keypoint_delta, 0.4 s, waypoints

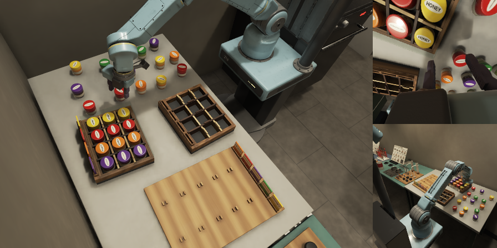R -149 752 601, -4 99 -12, -87 2 49, 55. Base. Camera 861, 8 84 54, 100 -9 0

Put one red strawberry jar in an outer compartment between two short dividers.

R400525493502500500492498477 B500500500
